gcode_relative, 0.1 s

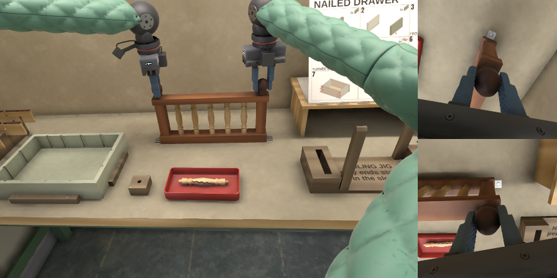R 915 -219 996, 0 0 -100, 37 -93 0, 31. L 860 96 994, 0 0 -100, 94 33 0, 31. Camera 155 -271 1360, 77 24 -59, 24 -97 -7

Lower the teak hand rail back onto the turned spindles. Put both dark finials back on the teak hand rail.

T1 G91 G1 X-0.4 Y-0.1 Z-0.1 A0.0 B0.0 C-5.7 S20.4
T2 G91 G1 X0.0 Y0.1 Z0.0 A0.0 B0.0 C-5.7 S20.5
